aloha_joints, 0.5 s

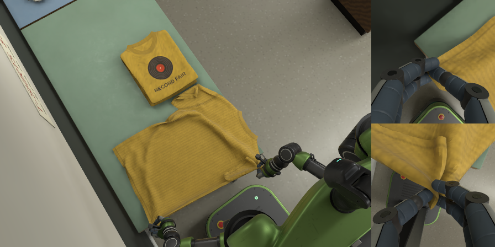R joints -12 -34 106 45 -70 62, 244 -106 892, 24 9 -97, 34 -94 0, 0, tips 0 -8 145, 12 7 147, -12 7 147. L joints 61 -20 92 53 -69 38, 323 433 883, 41 34 -85, 64 -77 0, 0, tips 0 3 144, 12 -1 145, -12 -6 147. Torso joints 840. Base. Camera 155 356 2715, 24 -16 -96, -59 -81 -1
[1.063, -0.354, 1.599, 0.922, -1.212, 0.667, 0.00, 0.000, 0.003, 0.144, 0.012, -0.001, 0.145, -0.012, -0.006, 0.147, -0.213, -0.591, 1.846, 0.780, -1.230, 1.075, 0.00, 0.000, -0.008, 0.145, 0.012, 0.007, 0.147, -0.012, 0.007, 0.147, 0.840, 0.000, 0.000, 0.000]

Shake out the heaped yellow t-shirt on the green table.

[0.961, -0.326, 1.585, 0.925, -1.143, 0.741, 0.00, 0.000, -0.018, 0.132, 0.012, 0.013, 0.137, -0.012, 0.013, 0.137, -0.115, -0.505, 1.799, 0.759, -1.338, 1.048, 0.00, 0.000, 0.016, 0.131, 0.012, -0.013, 0.136, -0.012, -0.014, 0.137, 0.840, 0.000, 0.000, 0.000]
